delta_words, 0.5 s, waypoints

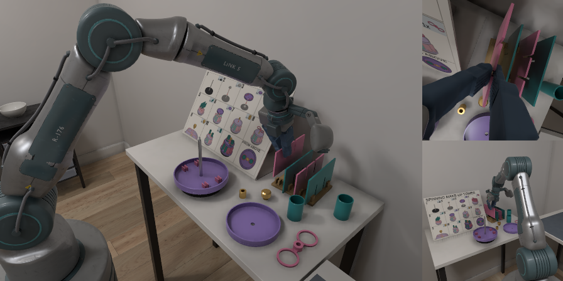R 209 450 731, 25 94 24, 69 0 -72, 3. Base. Camera 1370, -1 49 87, 100 2 0

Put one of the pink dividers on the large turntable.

R right 1 up 20 away 1 tipaway 0 close 3 B500500500
